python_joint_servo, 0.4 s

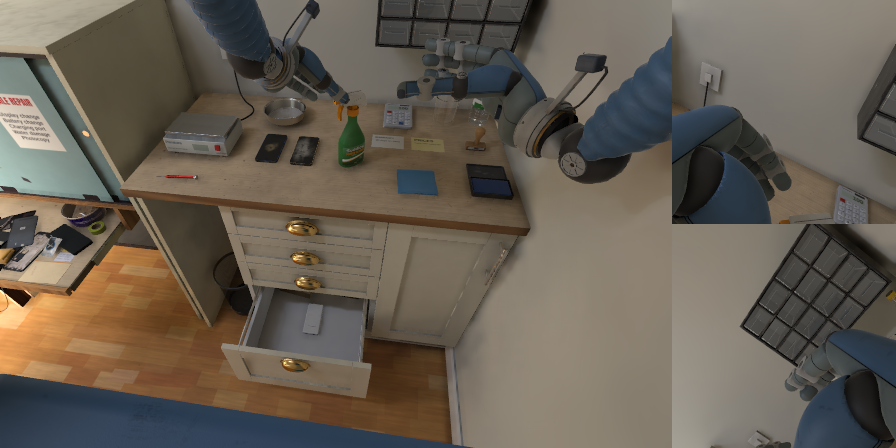R joints 132 6 5 114 -40 70 94, 765 -58 1095, 28 96 -4, 96 -28 1, 154, tips 26 -17 196, 37 167 199, 7 168 200, -22 168 194. L joints 129 -7 -1 89 -18 20 81, 935 141 969, 43 -60 -67, -81 -59 0, 71, tips 27 -26 198, 37 -123 200, 7 -124 200, -22 -125 194. Torso joints 382. Head 8 46. Camera 103 11 1360, 68 10 -72, 14 -99 0
right.servo_j([2.303, 0.097, 0.082, 1.982, -0.696, 1.221, 1.637])
right.gripper.move(0.154)
right.move_thumb(0.026, -0.017, 0.196)
right.move_index(0.037, 0.167, 0.199)
right.move_middle(0.007, 0.168, 0.200)
right.move_ring(-0.022, 0.168, 0.194)
left.servo_j([2.245, -0.128, -0.025, 1.558, -0.318, 0.353, 1.420])
left.gripper.move(0.071)
left.move_thumb(0.027, -0.026, 0.198)
left.move_index(0.037, -0.123, 0.200)
left.move_middle(0.007, -0.124, 0.200)
left.move_ring(-0.022, -0.125, 0.194)
torso.move(0.382)
head.move(0.140, 0.801)

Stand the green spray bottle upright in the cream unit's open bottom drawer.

left.servo_j([2.151, -0.238, -0.068, 1.438, -0.194, 0.320, 1.437])
left.gripper.move(0.067)
left.move_thumb(0.026, -0.028, 0.198)
left.move_index(0.037, -0.122, 0.200)
left.move_middle(0.007, -0.121, 0.199)
left.move_ring(-0.022, -0.123, 0.194)
